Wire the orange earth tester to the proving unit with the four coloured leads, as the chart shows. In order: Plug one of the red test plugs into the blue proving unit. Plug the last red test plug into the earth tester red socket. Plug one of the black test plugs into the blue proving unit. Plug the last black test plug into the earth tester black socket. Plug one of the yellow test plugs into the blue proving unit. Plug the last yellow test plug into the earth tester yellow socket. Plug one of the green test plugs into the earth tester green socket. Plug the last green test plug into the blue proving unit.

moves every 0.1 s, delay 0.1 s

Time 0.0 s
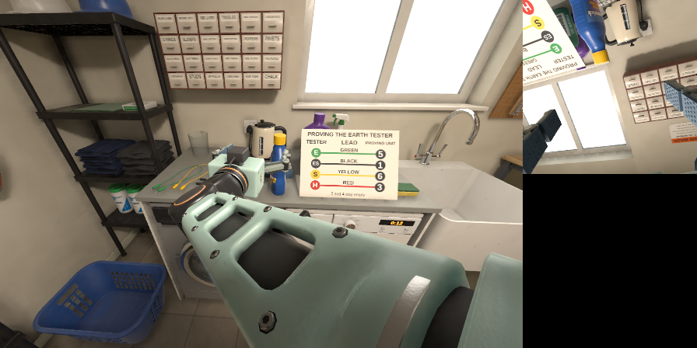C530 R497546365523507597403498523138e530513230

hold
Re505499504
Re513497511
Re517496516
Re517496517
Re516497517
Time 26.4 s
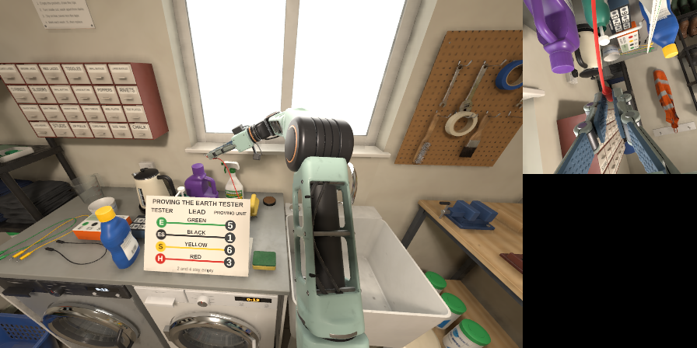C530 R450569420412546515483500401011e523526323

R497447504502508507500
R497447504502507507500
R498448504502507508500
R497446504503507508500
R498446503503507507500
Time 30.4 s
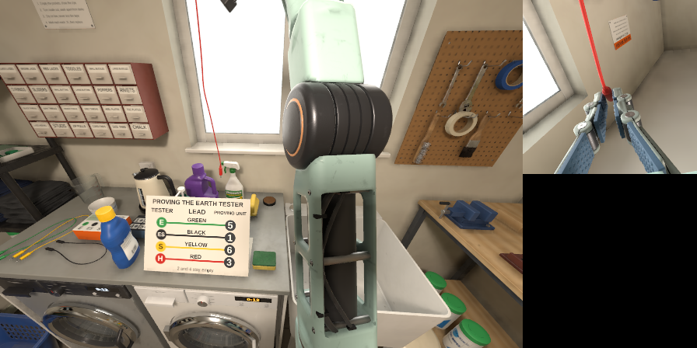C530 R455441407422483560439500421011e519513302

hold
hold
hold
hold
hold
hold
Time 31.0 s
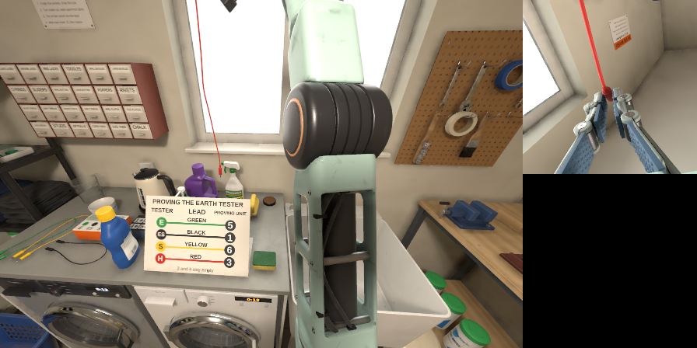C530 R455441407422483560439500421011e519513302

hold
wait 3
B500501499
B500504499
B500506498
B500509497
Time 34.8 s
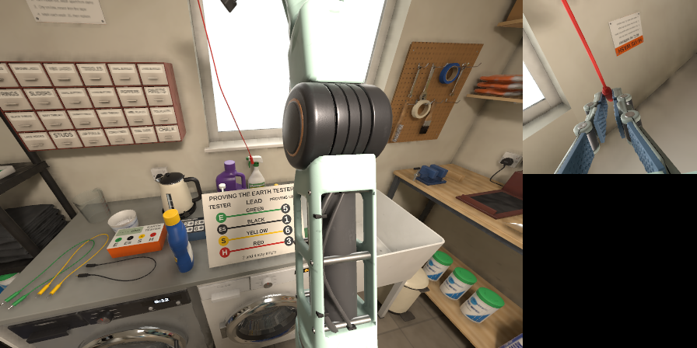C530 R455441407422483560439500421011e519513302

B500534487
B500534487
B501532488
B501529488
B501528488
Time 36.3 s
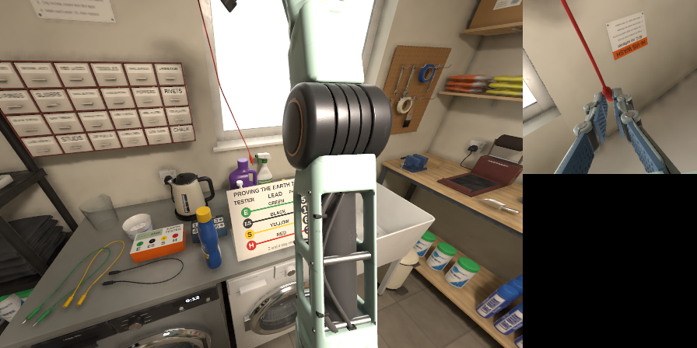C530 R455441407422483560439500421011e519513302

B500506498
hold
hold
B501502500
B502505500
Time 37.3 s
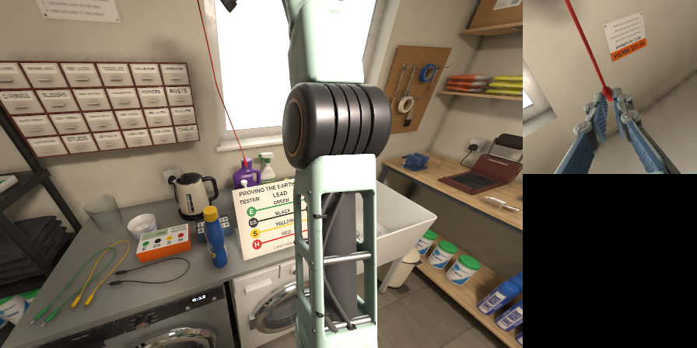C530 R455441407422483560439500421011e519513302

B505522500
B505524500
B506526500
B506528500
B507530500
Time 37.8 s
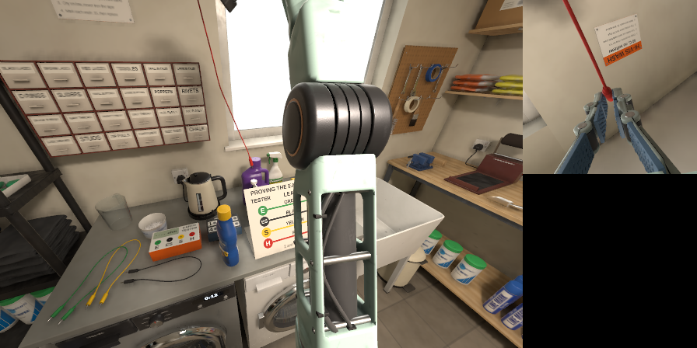C530 R455441407422483560439500421011e519513302

B507531500
B508534500
B508535501
B508536501
B508538500
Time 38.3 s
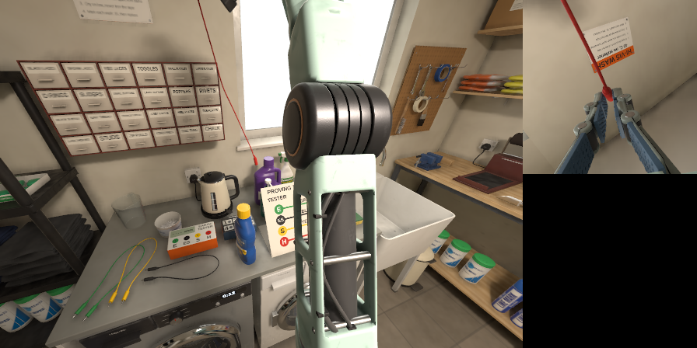C530 R455441407422483560439500421011e519513302

B508538500
B509538500
B509538500
B509539500
B508540501
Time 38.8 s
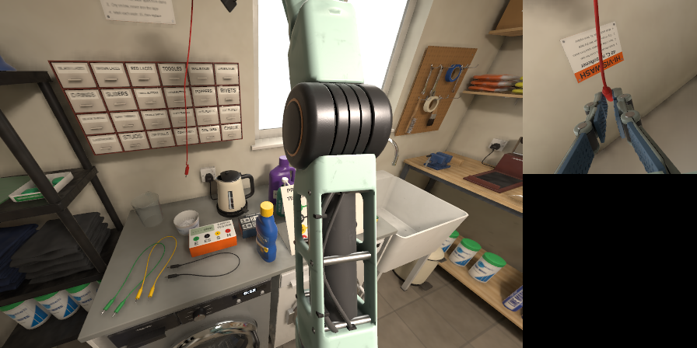C530 R455441407422483560439500421011e519513302

B508539501
B509539500
B509537500
B508536500
B508536500
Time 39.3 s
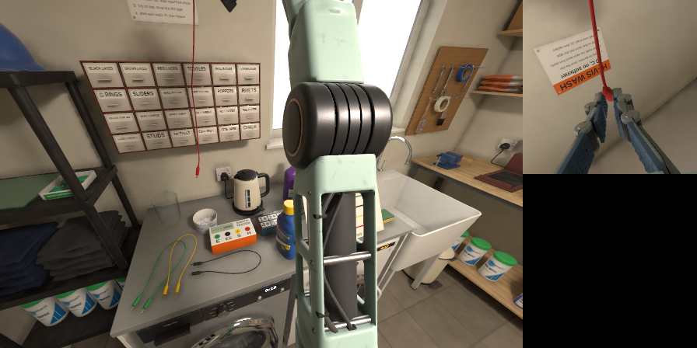C530 R455441407422483560439500421011e519513302

B508535500
B507533501
B507531501
B507529500
B506528500
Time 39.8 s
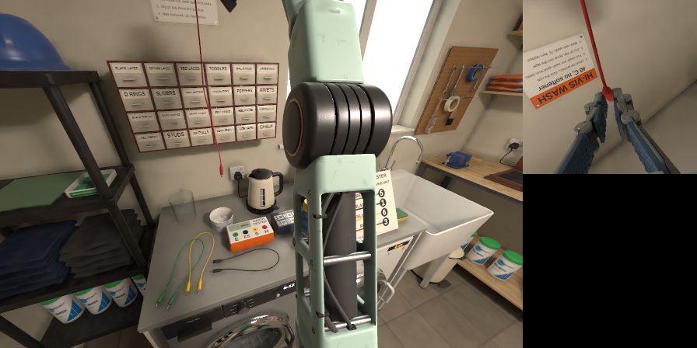C530 R455441407422483560439500421011e519513302

B505526500
B505523500
B505521500
B504518500
B504516500
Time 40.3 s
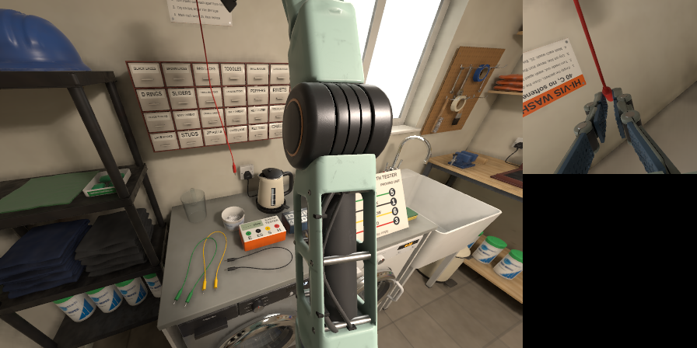C530 R455441407422483560439500421011e519513302

B503513500
B502510500
B502508500
B501505500
hold
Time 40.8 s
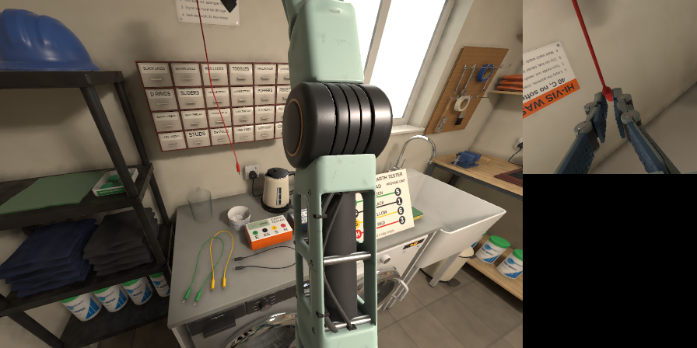C530 R455441407422483560439500421011e519513302

hold
hold
hold
hold
hold
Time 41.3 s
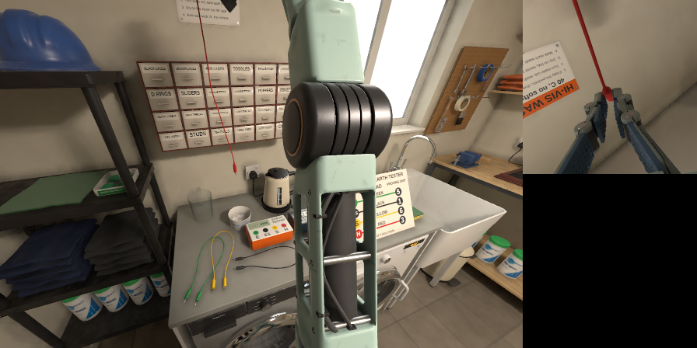C530 R455441407422483560439500421011e519513302

hold
hold
hold
hold
hold
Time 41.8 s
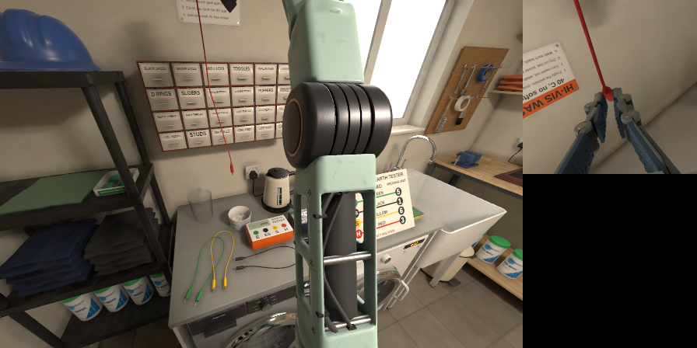C530 R455441407422483560439500421011e519513302

hold
hold
hold
hold
hold
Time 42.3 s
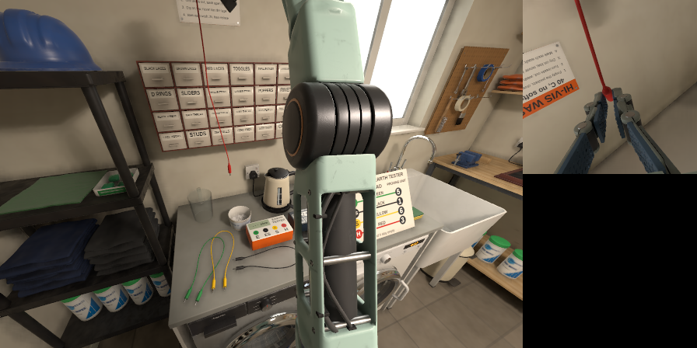C530 R455441407422483560439500421011e519513302

hold
hold
hold
hold
hold
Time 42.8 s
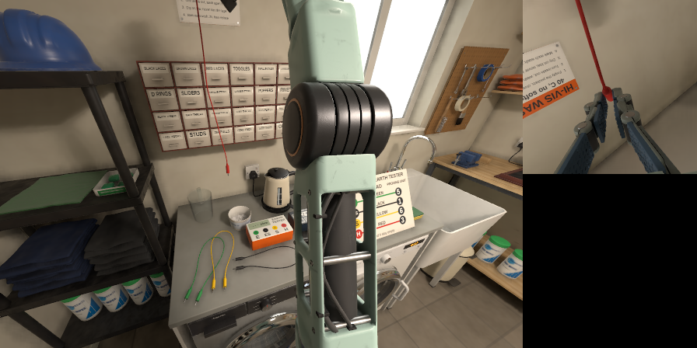C530 R455441407422483560439500421011e519513302

hold
hold
hold
hold
hold
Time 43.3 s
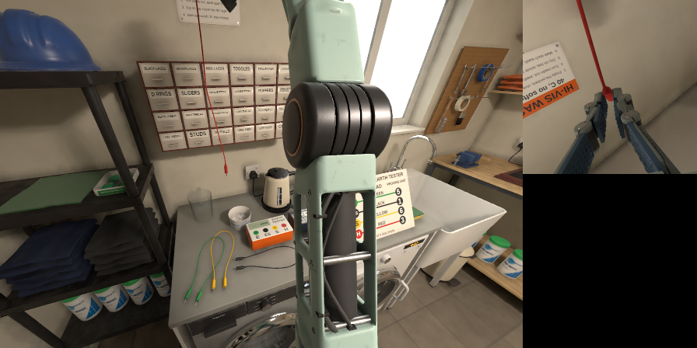C530 R455441407422483560439500421011e519513302

hold
hold
hold
hold
hold
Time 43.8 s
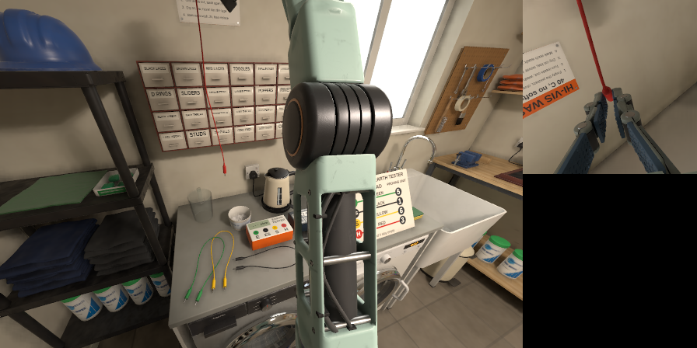C530 R455441407422483560439500421011e519513302

hold
hold
hold
hold
hold
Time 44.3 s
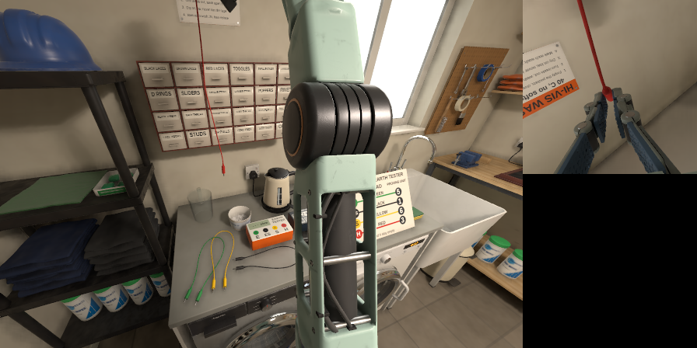C530 R455441407422483560439500421011e519513302

hold
hold
hold
hold
hold
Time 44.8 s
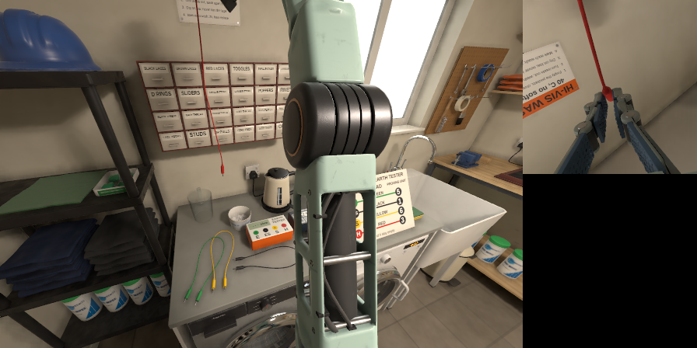C530 R455441407422483560439500421011e519513302

hold
hold
hold
hold
hold
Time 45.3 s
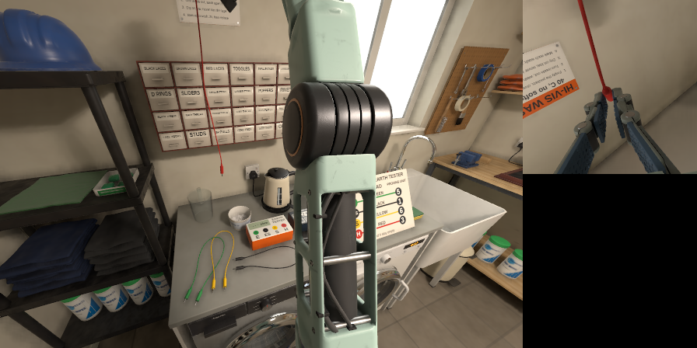C530 R455441407422483560439500421011e519513302

R500506498499498499500
R501513496498496497500
R502522493496492494500
R502531490495489492500
R503537486495487491500
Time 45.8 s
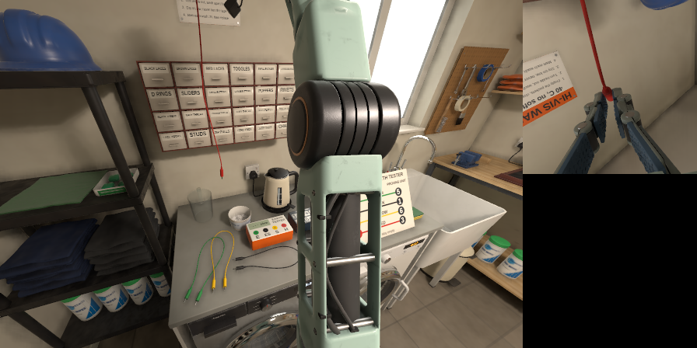C530 R455446406418489556444500417011e521513302

R504538480495486490500
R506538474494486489500
R507538471495486489500
R509539467496486489500
R510539465496486488500
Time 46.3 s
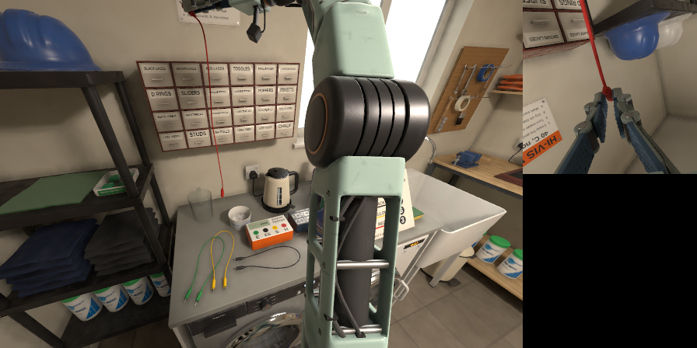C530 R458467394406508534466500406011e525512299

R510538463497486488500
R510539463497486488500
R509539463498486488500
R510539462498486487500
R509539463499486487500
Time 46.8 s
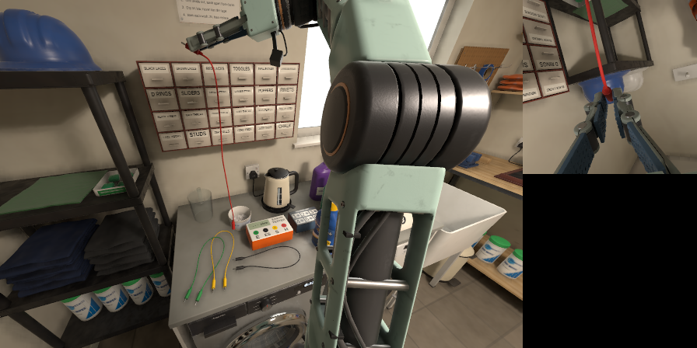C530 R464487375405528510490501401011e527509290

R509539464500486487500
R507539467500486487500
R505538472500486488500
R503537476501486488500
R502534480502488489500
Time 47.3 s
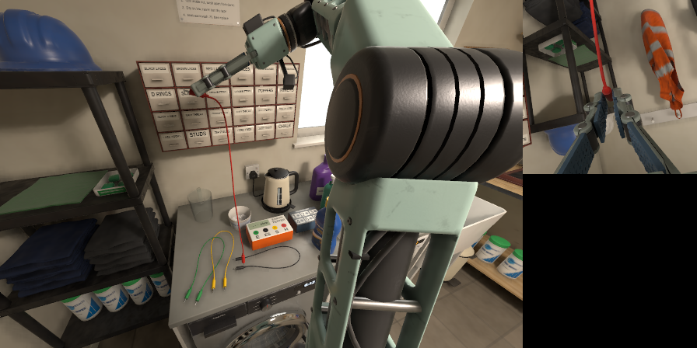C530 R468508356413548487515500401011e525507284

R501525485501491492500
R501516491501494495500
R501507496501497497500
R500502499
hold
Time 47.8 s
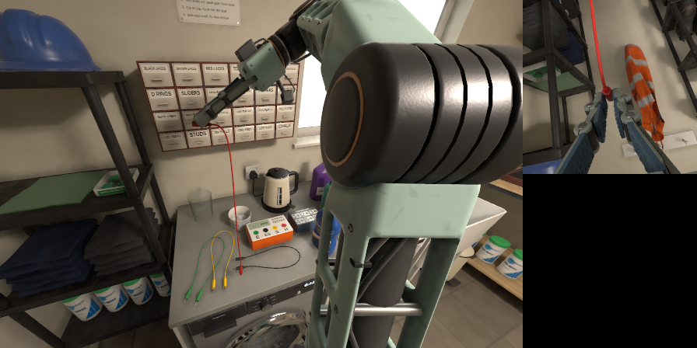C530 R469520349422559476529500404011e524507283

hold
hold
hold
hold
hold
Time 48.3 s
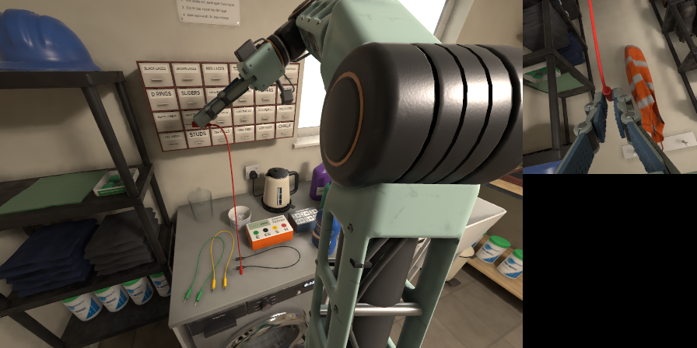C530 R469520349423559476529500404011e524507283

hold
hold
R507515502500500499500
R514531505501500497500
R520541509503500495500
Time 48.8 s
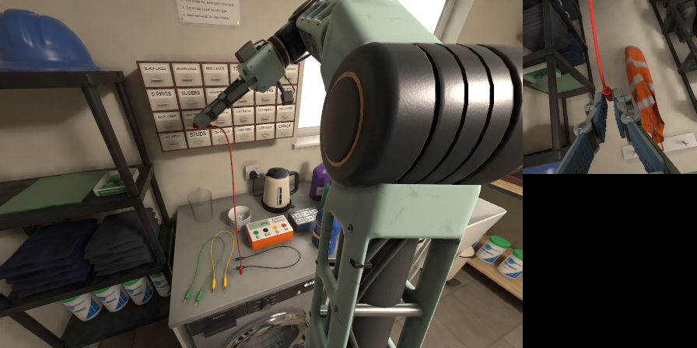C530 R470523350423559477529500404011e524507282

R524543513505500491500
R528542518507499487500
R531539524509499485500
R532537527509499483500
R532537527509500483500
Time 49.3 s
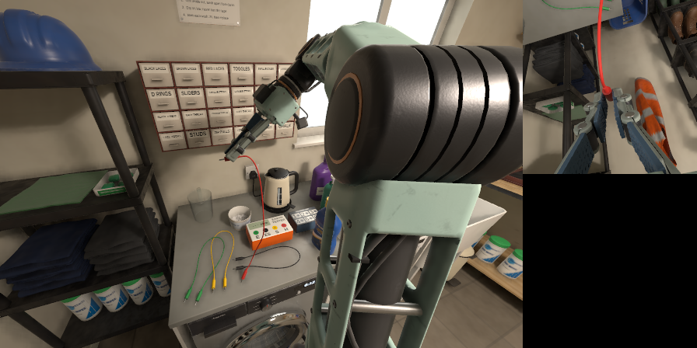C530 R483545358434573483531505405011e525507284

R532536528510500483500
R531535527510499483500
R531536527510499483500
R531536528510499482500
R531535528509499483500
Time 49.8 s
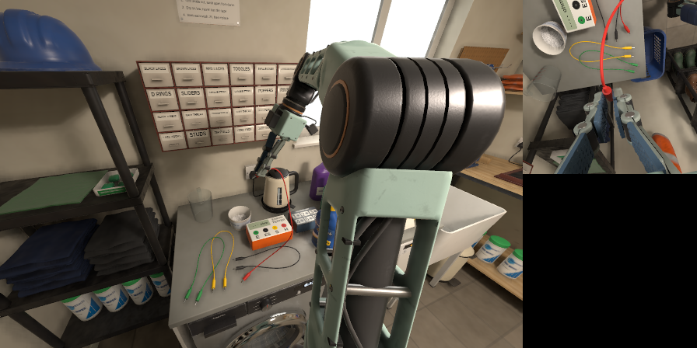C530 R501566374460592497535512407011e526508289

R531535529509499483500
R531534529509499483500
R531534529510499483500
R530533529509498484500
R530533530508498484500
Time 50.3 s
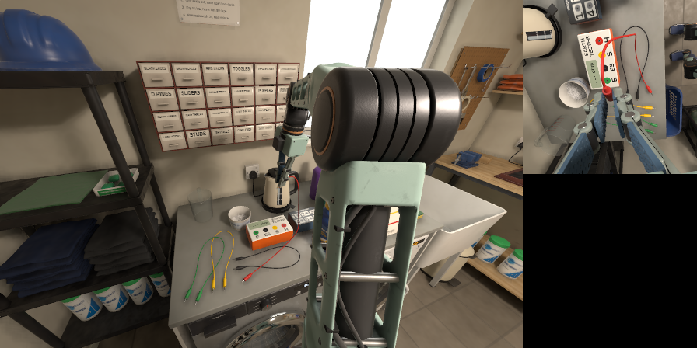C530 R518585390490599512542515410011e525510294

R530534531508499484500
R530534530508499485500
R531533530507499486500
R531533531507499486500
R530534531506499487500e499514526
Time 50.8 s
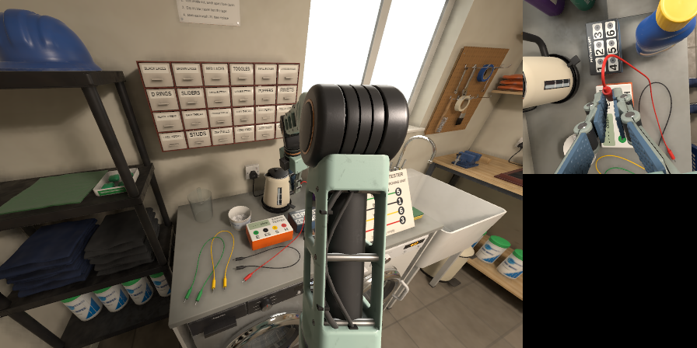C530 R535603406518595524548513413011e524514305

R529533529505499488500
R530533529505499488500
R530534529504499489500
R530535529504499489500
R530537528503500489500
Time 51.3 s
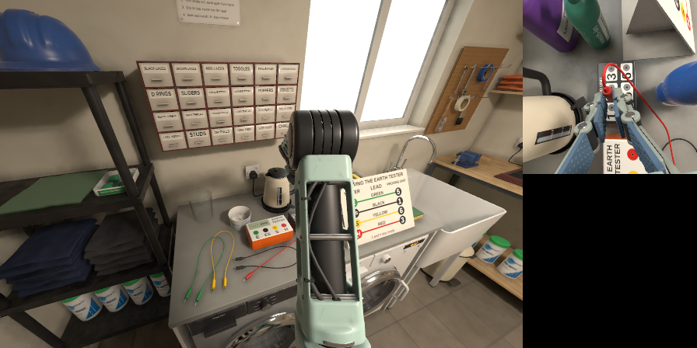C530 R552622423538587532553508416011e522524321

R526539525503500489500
R521539520503500489500
R513534512503500490500
R506528506502500492500
R501515502
